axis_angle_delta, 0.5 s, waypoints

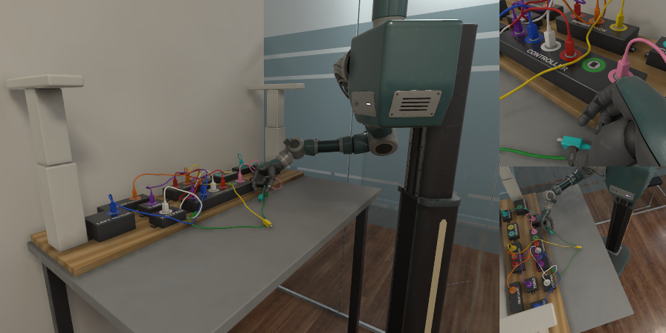R 324 -359 43, 24 56 -80, 94 -35 4, 15, tips 15 26 125, 15 68 125, 6 43 74, -10 40 66, -21 39 59. Base. Camera 410 755 402, -4 -97 -23, -100 4 -1

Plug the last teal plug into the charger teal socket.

position: 0.0 0.2 -2.7; rotation: -0.39 0.72 -0.58 5.4; gripper: 1.5; thumb: 0.0 0.0 0.0; index: -0.1 0.0 0.0; middle: 0.0 0.0 -0.1; ring: 0.0 0.1 -0.1; little: 0.0 0.0 0.0
base: 0.0 -0.1 0.0
